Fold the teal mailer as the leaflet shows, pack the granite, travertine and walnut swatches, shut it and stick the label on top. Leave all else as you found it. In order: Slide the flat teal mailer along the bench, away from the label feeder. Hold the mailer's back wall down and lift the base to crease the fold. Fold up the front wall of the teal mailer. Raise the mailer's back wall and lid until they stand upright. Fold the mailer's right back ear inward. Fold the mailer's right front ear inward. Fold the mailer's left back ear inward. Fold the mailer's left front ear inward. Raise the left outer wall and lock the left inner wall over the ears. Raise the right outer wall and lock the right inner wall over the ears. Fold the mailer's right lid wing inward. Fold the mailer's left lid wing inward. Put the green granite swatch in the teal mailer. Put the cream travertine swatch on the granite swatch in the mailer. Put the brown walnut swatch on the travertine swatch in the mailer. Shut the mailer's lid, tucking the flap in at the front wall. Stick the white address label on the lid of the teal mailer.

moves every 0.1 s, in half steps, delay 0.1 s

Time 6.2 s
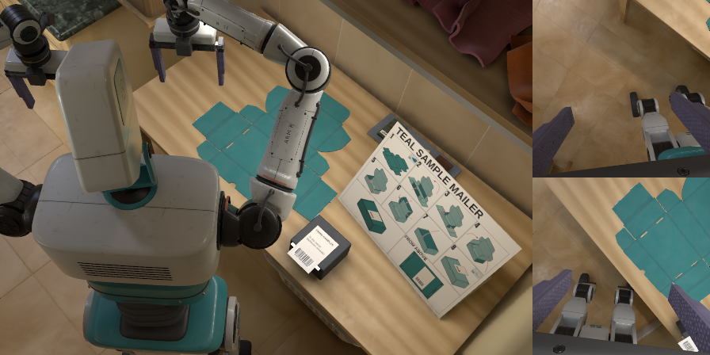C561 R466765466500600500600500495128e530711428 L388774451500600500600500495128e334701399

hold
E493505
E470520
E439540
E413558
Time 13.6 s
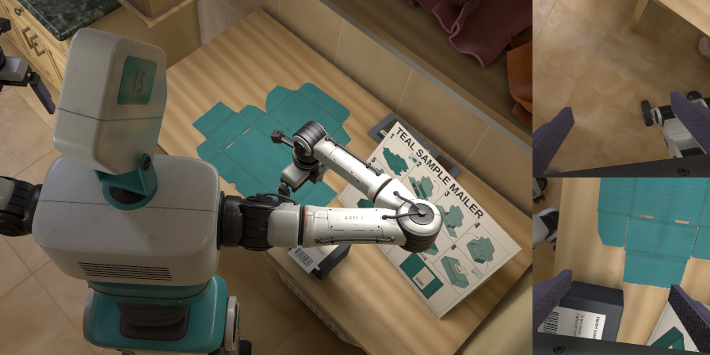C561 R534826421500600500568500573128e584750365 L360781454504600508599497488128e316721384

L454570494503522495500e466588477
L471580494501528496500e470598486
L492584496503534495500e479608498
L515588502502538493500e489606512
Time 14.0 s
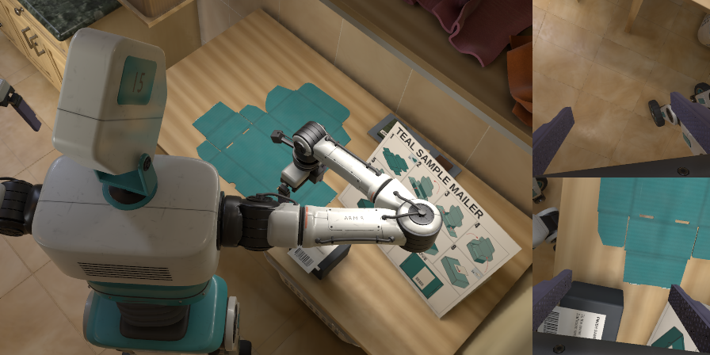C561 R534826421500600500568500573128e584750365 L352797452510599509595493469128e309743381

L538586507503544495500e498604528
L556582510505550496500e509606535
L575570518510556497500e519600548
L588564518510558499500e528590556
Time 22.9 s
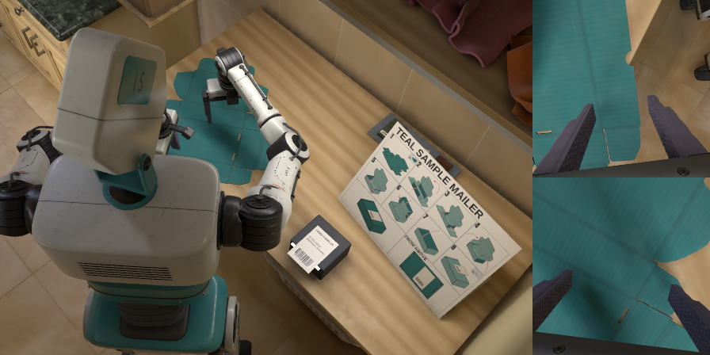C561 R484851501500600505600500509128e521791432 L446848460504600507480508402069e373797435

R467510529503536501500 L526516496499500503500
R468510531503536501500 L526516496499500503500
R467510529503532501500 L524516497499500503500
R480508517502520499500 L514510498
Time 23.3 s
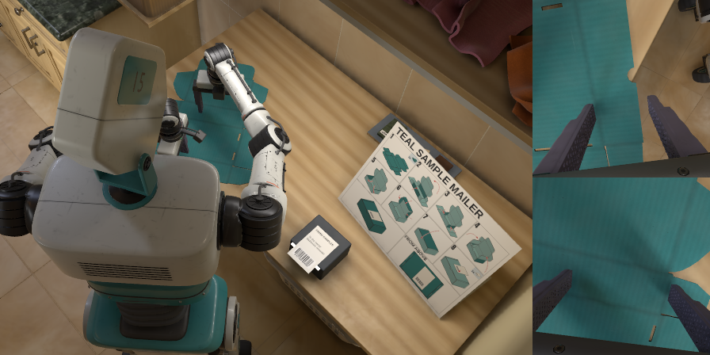C561 R478853507501600506599500485128e513789435 L451851459502600506480506402069e377798436

R494502506
L502500499500500500500
hold
hold
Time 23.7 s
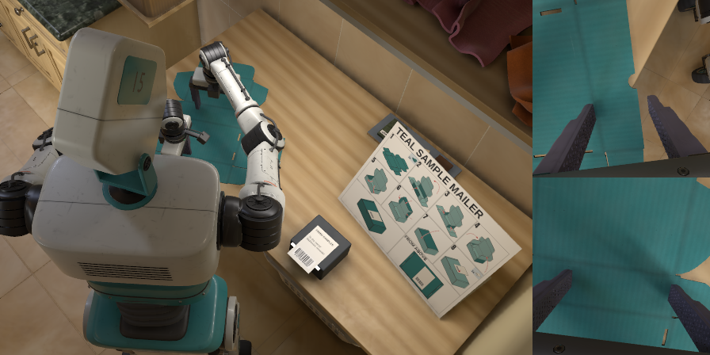C561 R476853508501600507598500480128e509787436 L452852459501600505480506402069e380798436

R500516500 L500512506
R500528500 L501524510
R500528500 L501526508
R501522502 L500518506
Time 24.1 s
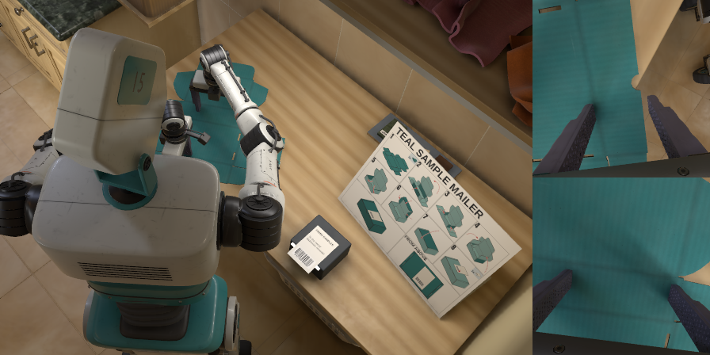C561 R476856508502600507598500480128e508788436 L452856460501600505480506402069e380799435

R501524502 L499510504
hold
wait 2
L500504506
L501504510
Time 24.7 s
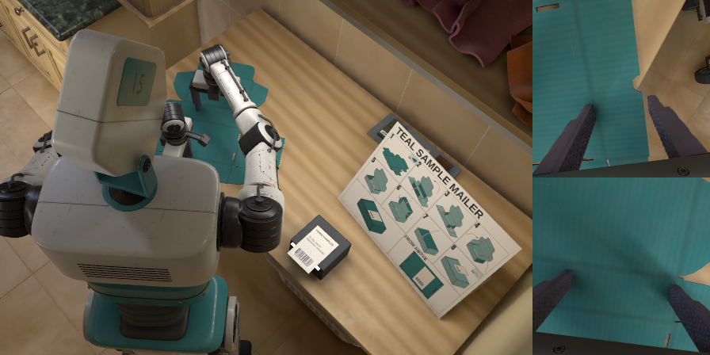C561 R476856508501600507598500480128e507787436 L452857460501600506480506402069e380799435

L502504512
L502504512
L502504512
L502504512
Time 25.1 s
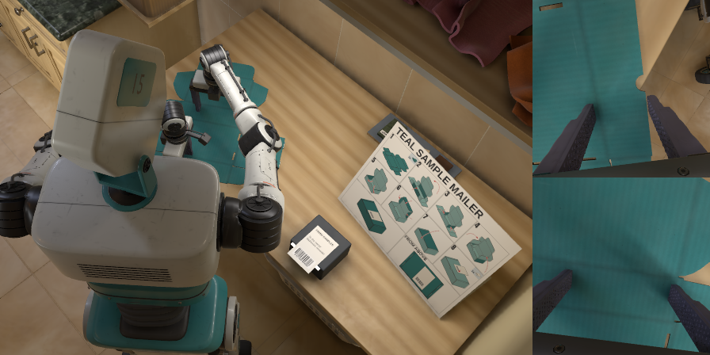C561 R476856508501600507598500480128e507787436 L453857461501600506480506402069e381799435

L501502510502500499500
R500524500 L501496510504500499500
L501484508508500498500
L502472508512500498500
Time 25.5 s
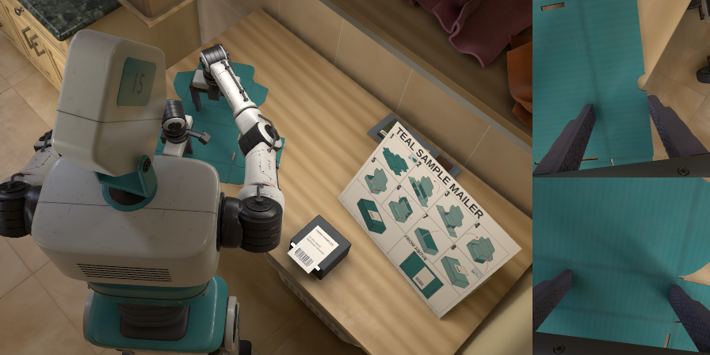C561 R476856508501600507598500480128e507787436 L453856462501600507479507402070e380799436

L502460508518500496500
L501450510522500495500
L503436516523500493500
L505424522525500494500
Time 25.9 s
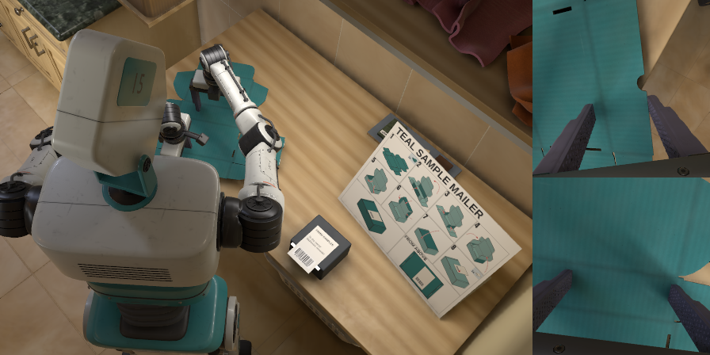C561 R476856509502600507598500480128e507787436 L453848462503598518479519404070e378797436

L507414529529500493500
L508410539533500492500
L511410549533500492500
L514416557535500491500
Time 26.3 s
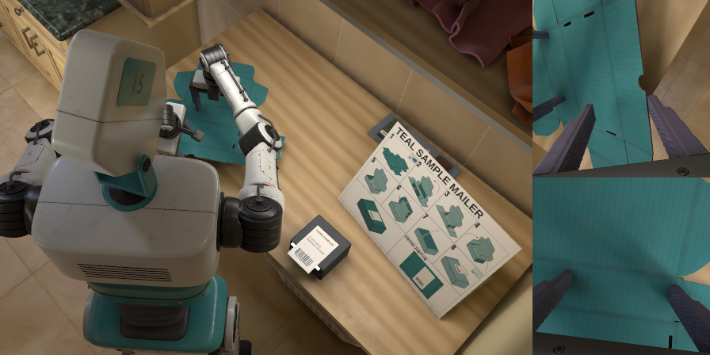C561 R476856509502600507598500480128e507787436 L454829468509591541481542411070e377790441

L515424562533500492500
L514432565531500492500
L512448559523500495500
L511464547516500497500
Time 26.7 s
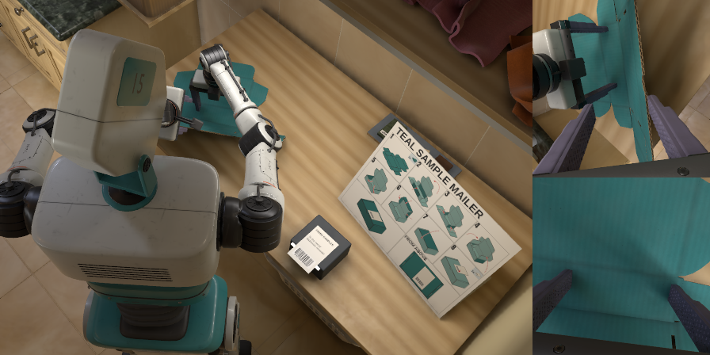C561 R476856509502600507598500479128e507787436 L456814479513580559483560422069e377785443

L508480531
L503492516504500499500
L501502502
L496510489504500499500
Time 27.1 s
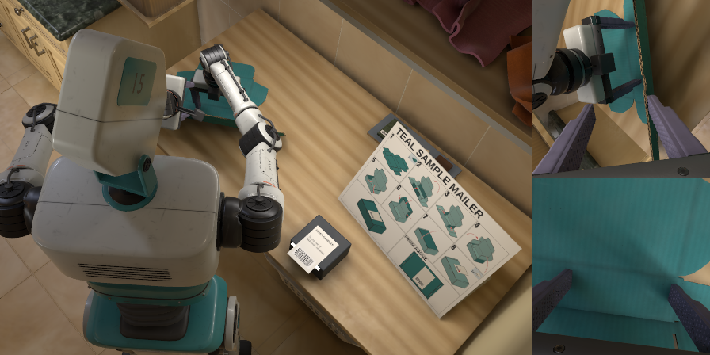C561 R476856509502600507598500479128e507787436 L458809485514575564484566426069e377783444

L492526463506500498500
L487544439508500498500
L484556430506500498500
L484562430504500499500
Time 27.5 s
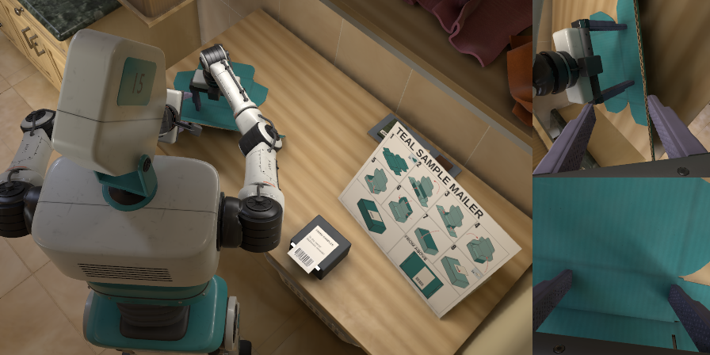C561 R476856509502600507598500479128e507787436 L455815475515572568485570430069e374790440

L484560436e489532478
L487552445
L492532469
hold
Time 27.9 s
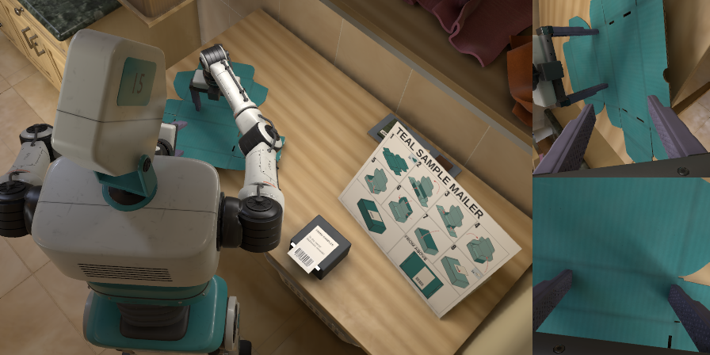C561 R476856509502600507598500480128e507787436 L453826463515570569486571431069e372795437

L501502502
hold
hold
hold
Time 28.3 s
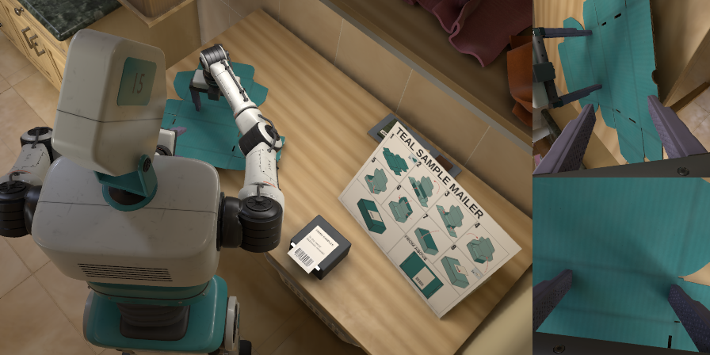C561 R476856509502600507598500480128e507787436 L452827461515571569485571431069e372796436

L501504504
L502504506
hold
hold
hold
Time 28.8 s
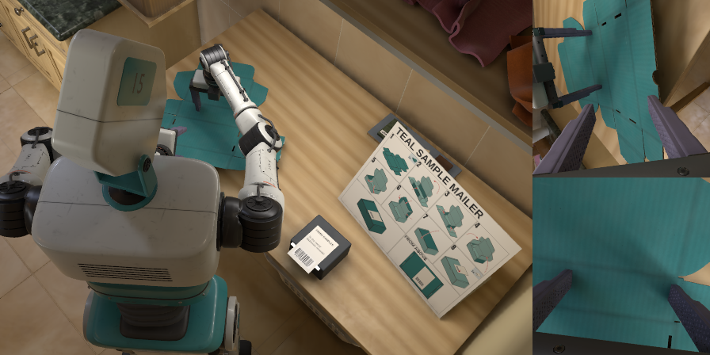C561 R476856509502600507598500480128e507787436 L453827462515571569485571431069e372796436

L488520456485500505460
L479540414469500508460
L485558425464500507460
L492572461471500507500
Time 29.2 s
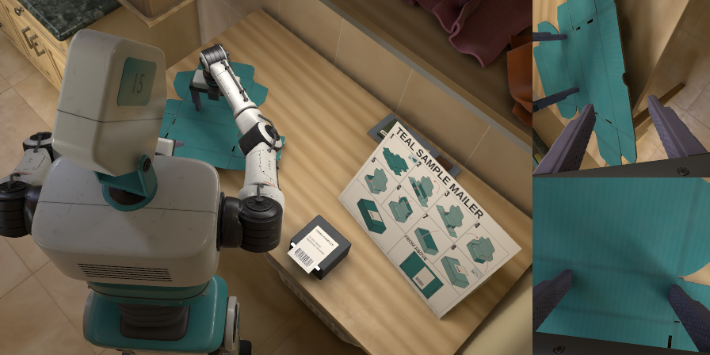C561 R476856509502600507598500480128e507787436 L450834449512582556483557420062e373800433

L496578489482500504460
L499578504496500501460
L504566518506500498500
R501522497 L506550525511500496500
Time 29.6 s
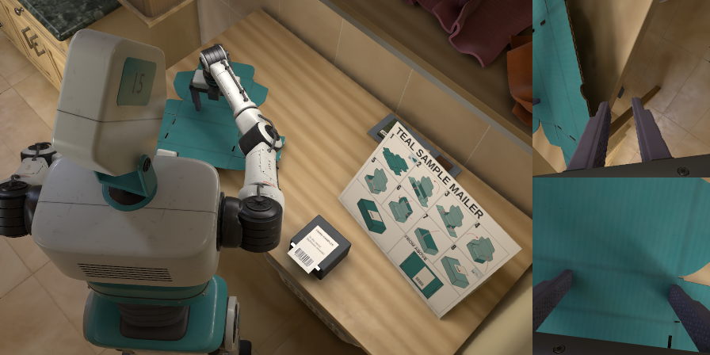C561 R476856509502600507598500480128e507787436 L450849448510585551482552416017e371804430

R501510497 L507528536515500495500
R500494494e516500499 L508512539515500495500
R498470480 L508502531512500498500
R497446463 L504498520508500500500
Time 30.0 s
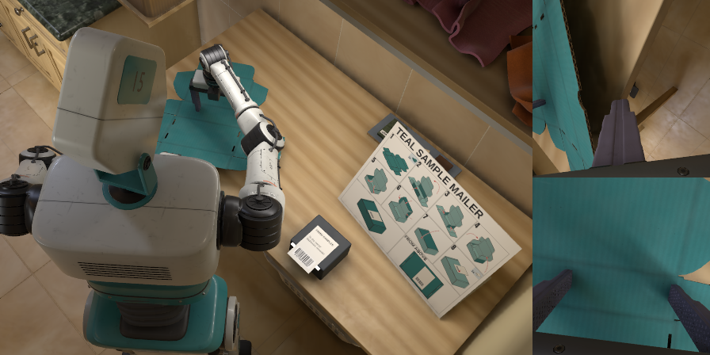C561 R476854507502600507598500480128e511788436 L451854456512579560484561423000e369805428

R495450437498500501500 L503498510
R491468419496500501500
R490492415496500501500
R490514421
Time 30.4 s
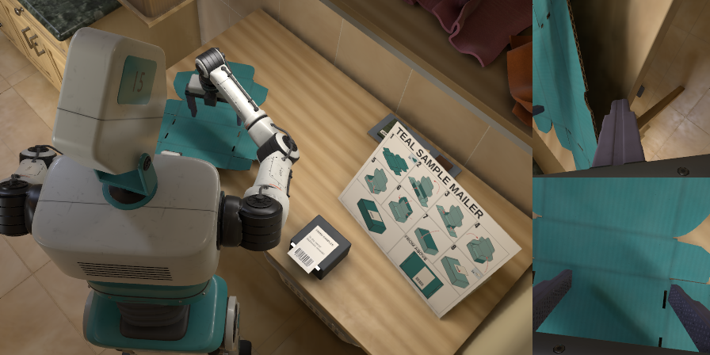C561 R475846494501600507598501480128e518793432 L452854457513578561484563424000e369805428

R493532452
R499542484
R501540497
R500536500
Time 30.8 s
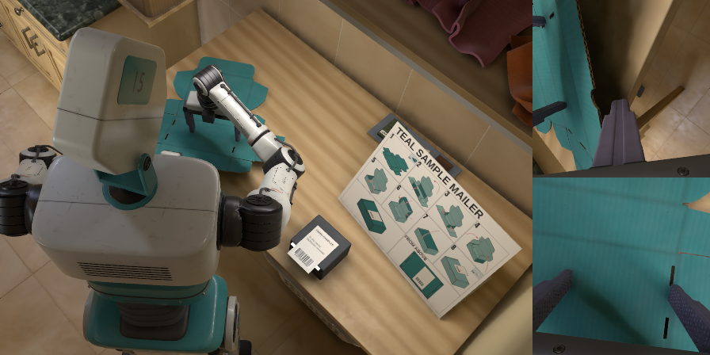C561 R474853485501600506598500480128e522800426 L452854457513578561484563424000e369805428

R498534501
R500538500
R501534502
hold
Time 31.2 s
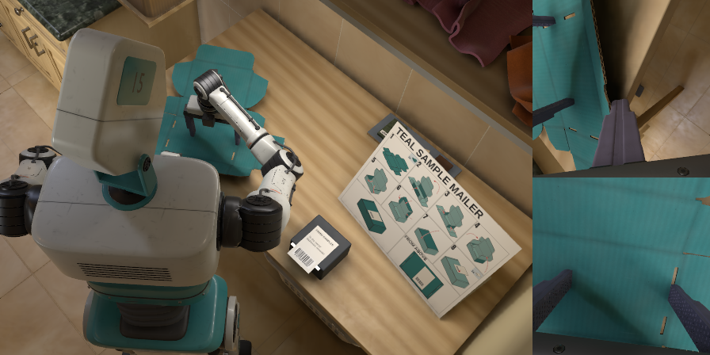C561 R474856485501600505598500479128e521801425 L451854457512578561484563424000e369805428

hold
hold
L501494510506502498500
L502486520511502496500
L502472527513502496500e495488512
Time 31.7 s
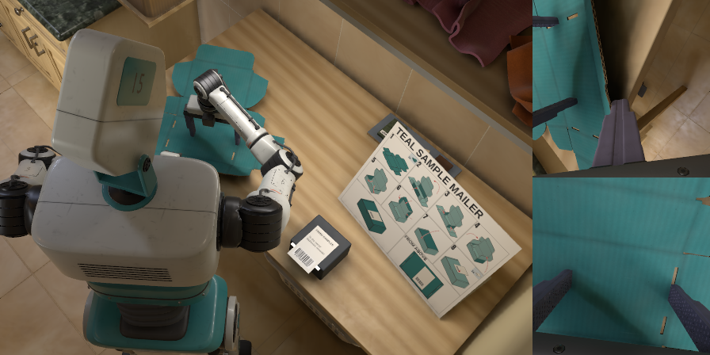C561 R474856485501600505598500479128e521801425 L451853457514576563484565426000e369805428

L503462530513500496500e499484517
L506462538
L510466545506500498500
L512482551506500498500
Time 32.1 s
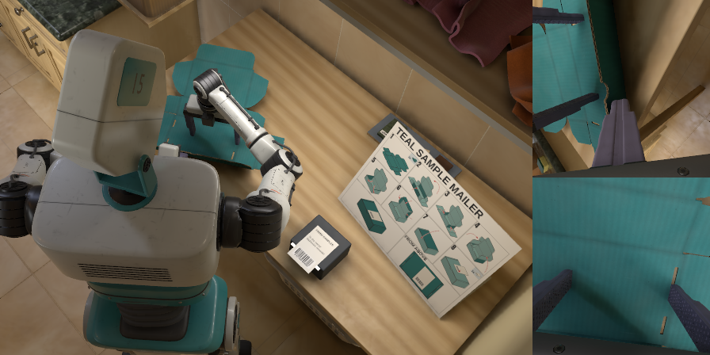C561 R474856485501600505598500478128e521801426 L452846464515571568485570430000e368802431

L512498553510500499500
L512512551512500498500
L510522545513500496500
L507526536515498495500
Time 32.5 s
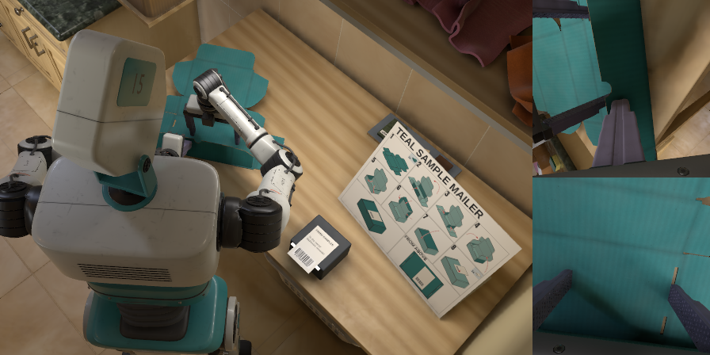C561 R474856485501600505598500478128e521801426 L455847475517565574486576436000e369800432

L503528524514498498500
L503530516512500498500
R501524497 L502534514512500498500
L502532512
